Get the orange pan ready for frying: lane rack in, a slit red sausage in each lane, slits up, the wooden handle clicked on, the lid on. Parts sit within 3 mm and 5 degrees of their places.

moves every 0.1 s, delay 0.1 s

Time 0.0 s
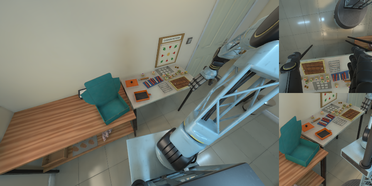C550 R635645393500600500402500479152t500408676i530590678m500590678r470590678e585515307

hold
Ri500503499r500503499
Ri500513494r500513494
Ri500520490r500520490
Ri500528483r500528483
Ri500521485r500521485
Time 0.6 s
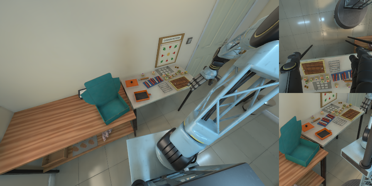C550 R635645393500600500402500479152t500408676i530611668m500590678r470611668e585515307

Ri500511491r500511491
Ri500505496r500505496
hold
Ri500507494r500507494
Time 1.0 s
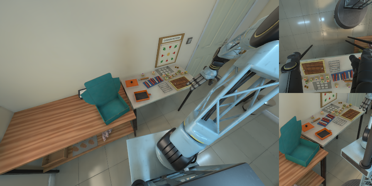C550 R635645393500600500402500479152t500407676i530620661m500590678r470620661e585515307

R496503504500501500500t500504500m500497500
R491509511500502500500t500507500m500493500
R484517520500506501500t500510500m500490500
R478523527500512501500t500510500m500490500
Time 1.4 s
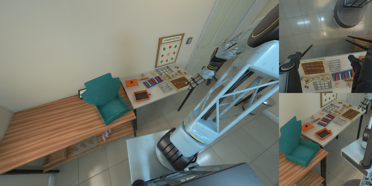C550 R631649397500600500401499483145t500414676i530624657m500583679r470624657e586517311

R474525530500518501500t500510499m500490499
R472526532500521502500t500508499m500490499
R472526532500522502500t500507500m500490500
R473527532501522502500t500506500m500490500
